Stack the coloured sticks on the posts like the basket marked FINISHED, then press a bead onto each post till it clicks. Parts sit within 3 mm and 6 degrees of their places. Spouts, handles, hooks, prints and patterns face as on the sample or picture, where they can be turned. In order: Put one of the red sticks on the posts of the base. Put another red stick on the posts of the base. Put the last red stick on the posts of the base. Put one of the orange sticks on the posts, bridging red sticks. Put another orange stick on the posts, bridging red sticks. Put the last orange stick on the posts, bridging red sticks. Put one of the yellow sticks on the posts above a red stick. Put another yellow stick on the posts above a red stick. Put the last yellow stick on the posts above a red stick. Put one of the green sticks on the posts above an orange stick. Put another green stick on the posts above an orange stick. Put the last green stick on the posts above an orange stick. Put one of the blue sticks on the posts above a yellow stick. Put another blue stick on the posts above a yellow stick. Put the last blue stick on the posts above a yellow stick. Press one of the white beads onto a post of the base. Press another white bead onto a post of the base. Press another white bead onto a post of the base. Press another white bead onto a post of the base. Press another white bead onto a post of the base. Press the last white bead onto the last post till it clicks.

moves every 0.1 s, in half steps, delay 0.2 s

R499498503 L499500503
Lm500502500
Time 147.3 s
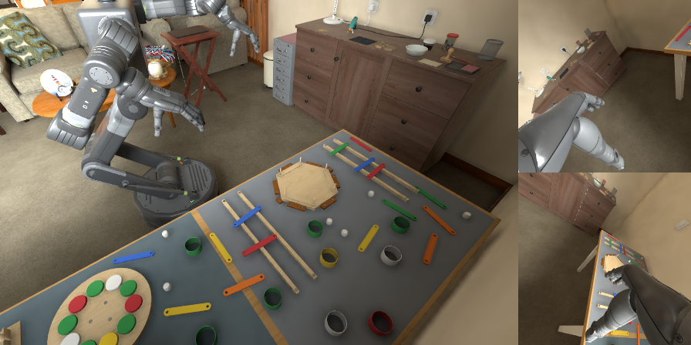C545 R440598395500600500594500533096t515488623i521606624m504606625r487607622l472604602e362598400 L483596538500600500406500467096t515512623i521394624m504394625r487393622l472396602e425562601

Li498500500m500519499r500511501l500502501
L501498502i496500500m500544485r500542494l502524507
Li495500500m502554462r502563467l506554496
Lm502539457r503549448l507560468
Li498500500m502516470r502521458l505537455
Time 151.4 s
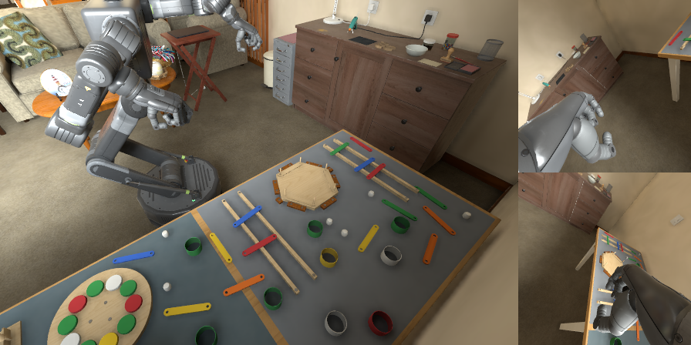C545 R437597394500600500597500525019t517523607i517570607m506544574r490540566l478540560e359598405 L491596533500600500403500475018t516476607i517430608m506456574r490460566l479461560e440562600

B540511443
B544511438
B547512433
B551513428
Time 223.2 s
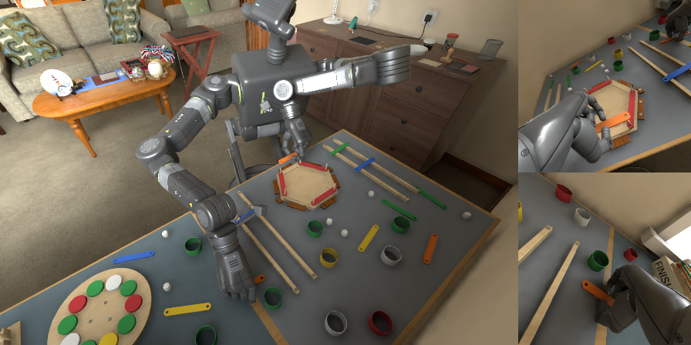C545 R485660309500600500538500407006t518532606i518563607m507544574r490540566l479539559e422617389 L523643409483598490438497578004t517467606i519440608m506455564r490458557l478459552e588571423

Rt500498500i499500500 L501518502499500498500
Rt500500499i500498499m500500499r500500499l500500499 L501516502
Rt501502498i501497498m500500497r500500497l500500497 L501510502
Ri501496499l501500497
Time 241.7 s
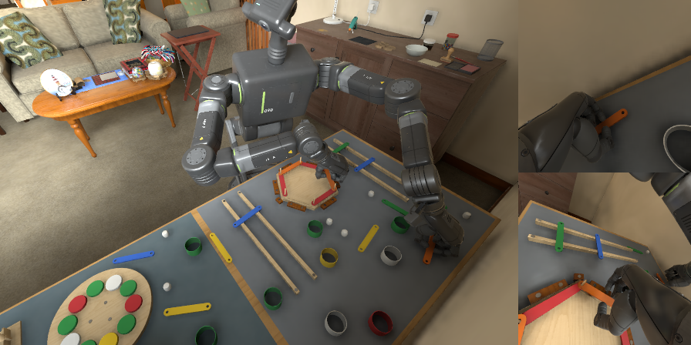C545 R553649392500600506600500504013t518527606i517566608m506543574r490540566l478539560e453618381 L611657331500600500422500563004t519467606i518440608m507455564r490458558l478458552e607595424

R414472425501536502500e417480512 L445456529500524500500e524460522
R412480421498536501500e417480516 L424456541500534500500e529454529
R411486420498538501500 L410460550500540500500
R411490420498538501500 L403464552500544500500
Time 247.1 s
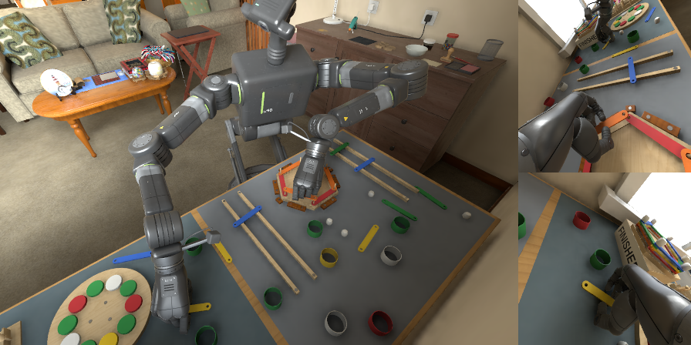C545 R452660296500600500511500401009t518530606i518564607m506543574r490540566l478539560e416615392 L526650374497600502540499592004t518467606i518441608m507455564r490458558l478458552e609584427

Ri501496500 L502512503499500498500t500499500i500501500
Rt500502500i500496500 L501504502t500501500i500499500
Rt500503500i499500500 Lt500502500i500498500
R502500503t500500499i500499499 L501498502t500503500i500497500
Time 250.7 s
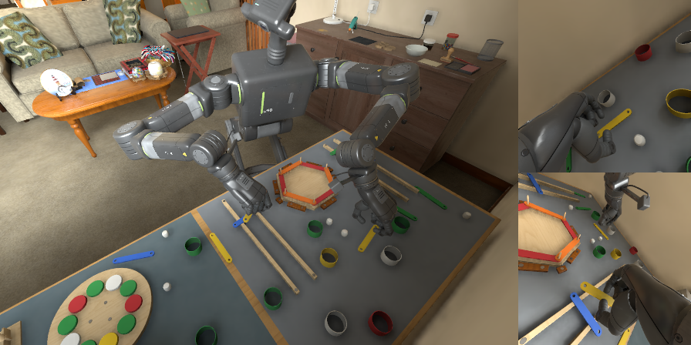C545 R494641361500600500592500460004t518533606i519560608m506544564r490542557l478541552e403611402 L571649342500600500430500572013t518473607i517434608m507456574r490460566l478460559e601585423

R561484592500458500500
R560486590500458500500
R558486588502458499500
R553488580500462500500
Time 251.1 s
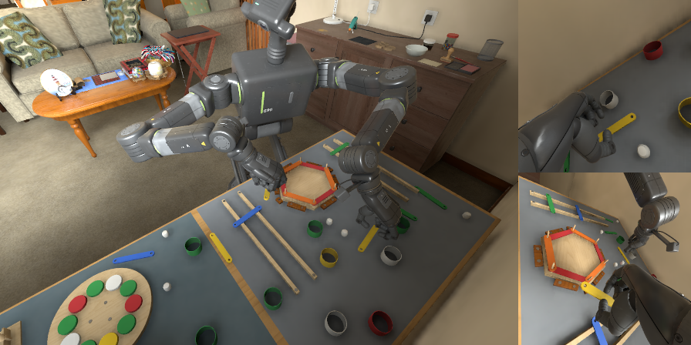C545 R506638378500600500599500487004t518533606i519560608m506544564r490542557l478541552e409611397 L573651341500600501428500569013t518473607i517434608m507456574r490460566l478460559e600586422

R545494568500468500500
R532500548500478500500
R518508527
R505510511
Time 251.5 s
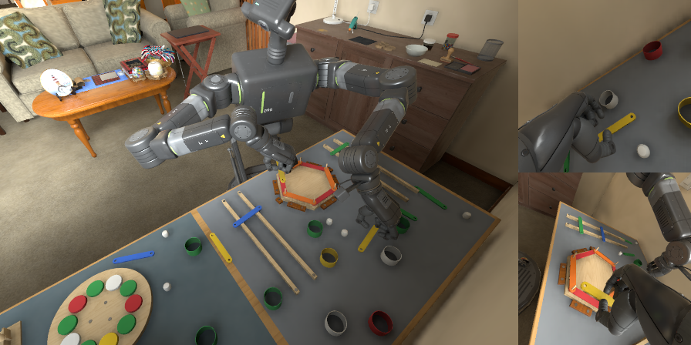C545 R514637391500600500600500509004t518533606i519560608m506544564r490542557l478541552e417612392 L573650341500600500428500569013t518473607i517434608m507456574r490460566l478460559e600586422

hold
hold
R501498502
hold
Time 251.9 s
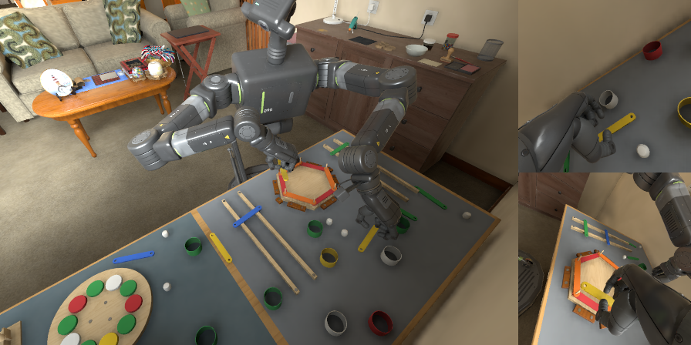C545 R515639392500600500599500510004t518533606i519560608m506544564r490542557l478541552e417612392 L573650341500600500428500569013t518473607i517434608m507456574r490460566l478460559e600586422

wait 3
R503510501503500501500 L502514503
R504522499504502502500 L502528503498498501500
R505534497506504501500e498512501 L502540503
R503536498506504501500 L501536502e493514493
R502530499 L499530503e494512494
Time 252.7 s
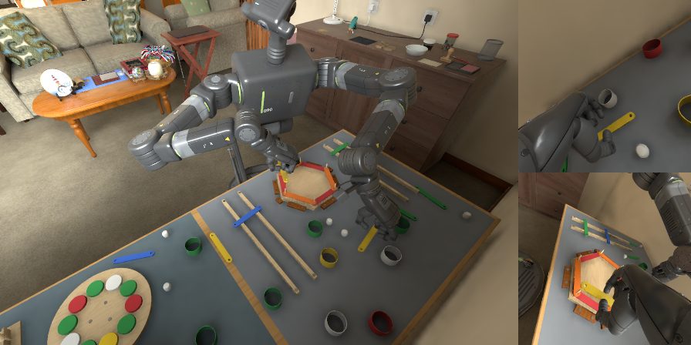C545 R515642392500600502600500509004t518533606i519560608m506544564r490542557l478541552e417614392 L573654341500600500427500569013t518473607i517434608m507456574r490460566l478460559e600588422

R501522502 L499520503
R501516502
R501514502
hold
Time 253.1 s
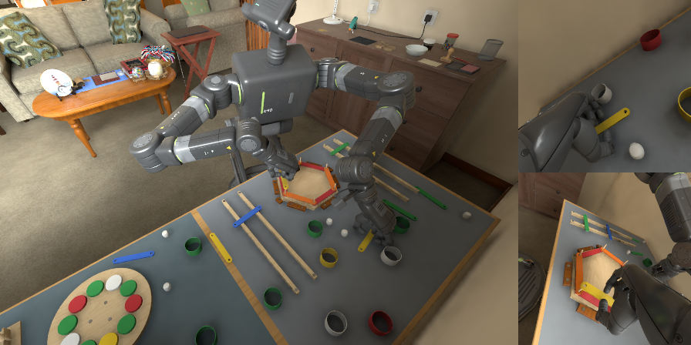C545 R515647391499600504600500508004t518533606i519560608m506544564r490542557l478541552e416616392 L573660341500600500427500568013t518473607i518434608m507456574r490460566l478460559e599590421

R501502502500502500500 L501500502
Li499499500
hold
hold
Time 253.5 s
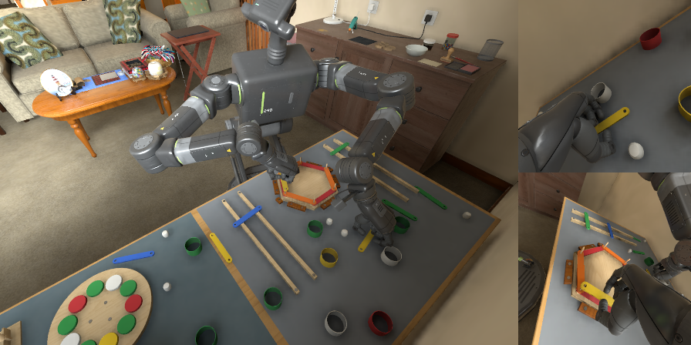C545 R515649391500600504600500507004t518533606i519560608m506544564r490542557l478541552e416616393 L573660341500600500427500568013t518473606i517434607m507456574r490460566l478460559e599590421

R502508503497500499500 Lt500495500i501504501
R502518503496500501500
R501524504496500501500 Li501505500
R499518503496500501500t500502499 Lt500498500i500505500
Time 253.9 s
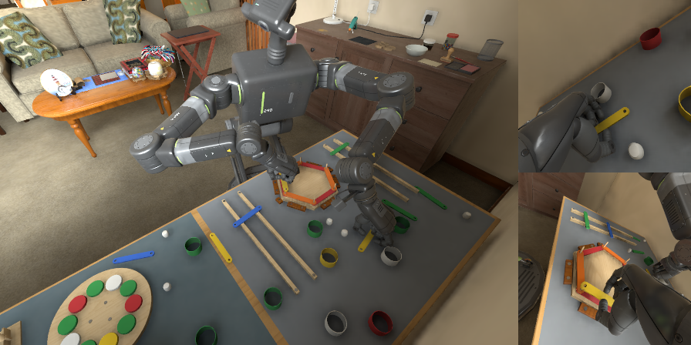C545 R515651391499600502600500507004t518533606i519560608m506544564r490542557l478541552e416617393 L573660341500600500427500568007t518469606i518437608m507456574r490460566l478460559e599590421

Rt500501500i500499500 Lt500498500i500505500
R501502502t500499500i500501500 Lt500498500i500504500
Rt500498500i500502500 Lt500501500i500501500
Rt500497500i500503500 Lt500499498i500502498m500500498r500499499l501500499
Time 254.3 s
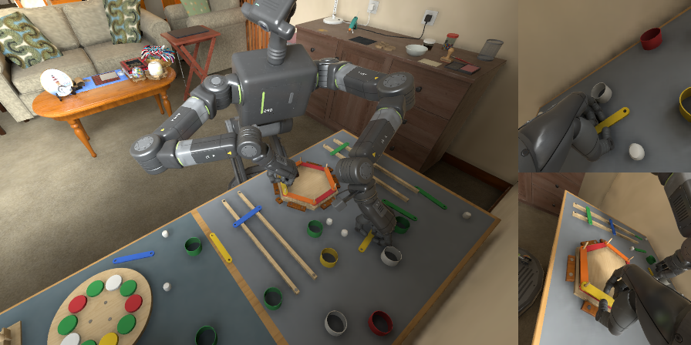C545 R515653391500600501600500507005t518532606i519560608m506544564r490542557l478541552e416618393 L573660341500600500427500568004t518468607i518440608m507456574r490460566l478460559e599590421

Rt500495501i499506500m500499504r500499504l501499502 Lt500498498i500503498m500500497r500500497l501500497
Rt500496500m500500506l501498503 Lt500496499i500504499m500500497r500500497
Rm500500506l500499505 Lt500497499m500500497r500500497
Rm500500505r500500502 Li501504499m500500497r500500497l500500498
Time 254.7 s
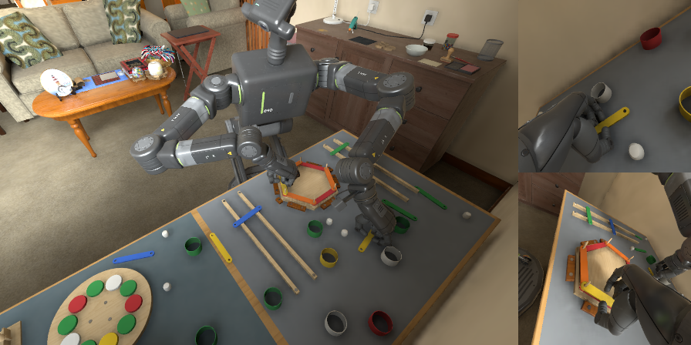C545 R515654391499600501600500507012t518528607i518566608m506544568r490541560l479540554e416618393 L573660341500600500427500568004t518467606i518440607m507456572r490460563l479460557e599590421

Rm500500504r500500502l500500503 Lm500500497l500500498
Rr500500502 Lm500500497r500499497l500499498
Rr500500502
Rr500500502l501500501 Lm500500497l500499498
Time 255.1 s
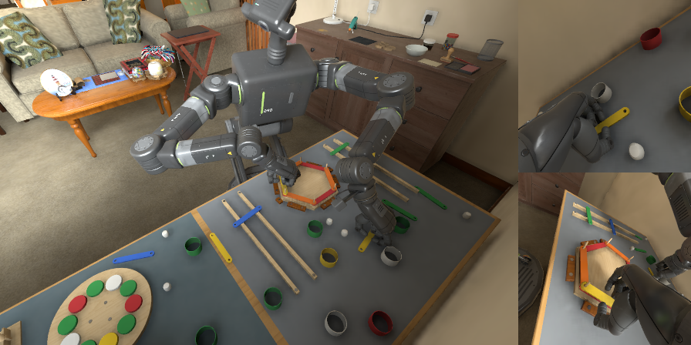C545 R515654391499600501600500507013t518527606i518567608m506544574r490541563l478539559e416618393 L573660341500600500427500568004t518467606i519440608m507456567r490460559l479460554e599590421

hold
Lr500499499
Rr500499501
R500498500
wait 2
